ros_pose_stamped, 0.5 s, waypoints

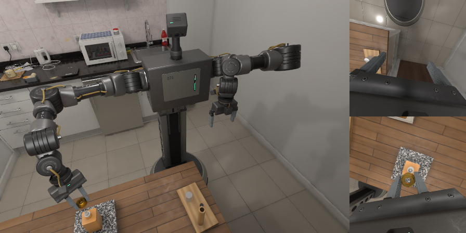R 517 -559 212, 29 18 -94, 53 -84 0, 34. L 365 130 292, 0 0 -100, 0 100 0, 110. Base. Camera 955 -294 899, -74 22 -63, 31 95 -4
right_pose: {position: {x: 0.5166, y: -0.5587, z: 0.2116}, orientation: {x: -0.946, y: -0.274, z: -0.166, w: 0.048}}
right_gripper: {position: 0.0340}
left_pose: {position: {x: 0.3649, y: 0.1298, z: 0.2923}, orientation: {x: 0.000, y: 1.000, z: 0.000, w: 0.000}}
left_gripper: {position: 0.1100}
base: {forward: 0.0000, left: 0.0000, turn_left: 0.000}

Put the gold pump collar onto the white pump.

right_pose: {position: {x: 0.5380, y: -0.5555, z: 0.1842}, orientation: {x: -0.946, y: -0.274, z: -0.167, w: 0.048}}
right_gripper: {position: 0.0256}
left_pose: {position: {x: 0.3651, y: 0.1298, z: 0.2922}, orientation: {x: 0.000, y: 1.000, z: 0.000, w: 0.000}}
